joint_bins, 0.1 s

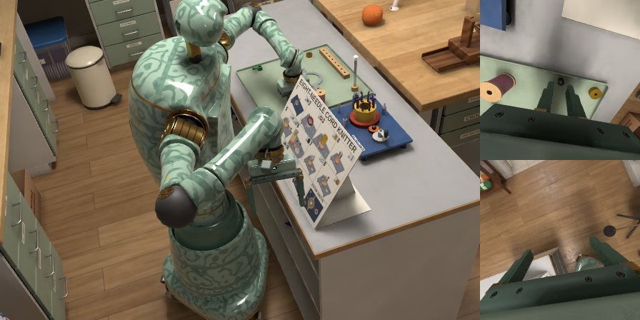R joints 156 77 -125 137 -146 147 -113, 344 -399 283, 10 -41 -91, -96 -26 1, 110. L joints 69 76 -80 135 100 -97 26, 337 307 50, 0 0 -100, -90 -45 0, 24. Torso joints 282. Base. Camera 482 -1248 1241, -18 71 -68, 98 13 -12

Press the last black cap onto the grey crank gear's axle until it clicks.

128 128 128 128 128 128 128 255 124 126 126 125 122 131 128 56 128 128 128 128
